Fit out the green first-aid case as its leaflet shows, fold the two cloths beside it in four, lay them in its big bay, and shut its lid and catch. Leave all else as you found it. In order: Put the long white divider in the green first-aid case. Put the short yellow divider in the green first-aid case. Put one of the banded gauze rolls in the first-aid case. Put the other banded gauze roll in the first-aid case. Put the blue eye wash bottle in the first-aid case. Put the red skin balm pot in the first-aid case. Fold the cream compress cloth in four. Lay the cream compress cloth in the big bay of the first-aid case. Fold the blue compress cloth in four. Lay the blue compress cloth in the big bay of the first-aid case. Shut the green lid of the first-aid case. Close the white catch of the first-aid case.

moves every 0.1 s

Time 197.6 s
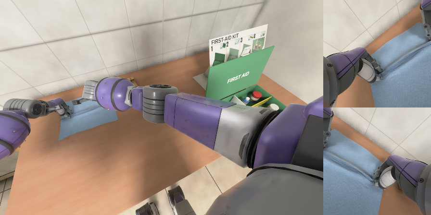C555 R424636352500600500465500594000t514535625i525548625m506550626r490540566e500568300 L378636334500600500535500406007t515471625i524451625m506447625r490460566e397568241 E475555

Rt501511497i498496499m499496498r500500498 Lt500491499i500504499m500505500
Rt502517494i497492497m499493496r500500497 Lm500505500
Rt503520493i497491496m499491495 L499506500t500492499m500504500
Rr500500497 Lt500492499
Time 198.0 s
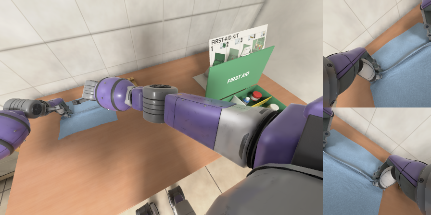C555 R424636351500600499465500594000t514536624i525547625m506550625r490540563e500568300 L378636335500600500535500406000t515466625i524452625m506452626r490460566e397568241 E475555

Rr500500497 L499506500t500491499
Ri496492497 Lt500491497i498504498m500503498
Rr500500497 Lt501484494i497507497m499507496r500500497
Lt502477491i496509496m499510494
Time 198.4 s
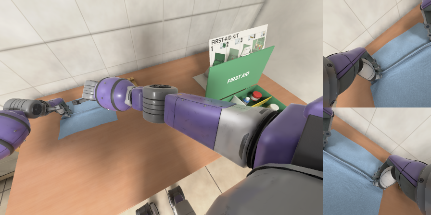C555 R424636351500600499465500594000t514536624i524547625m506550625r490541560e500568300 L378636335500600500535500406000t515465625i524453625m506452625r490460565e397568241 E475555

Rm499491496r500501497 Lt502478492r500500497
Rr500501497 L499505499r500500497
Lm497510495r500500497
Rr500501498 Li498509496
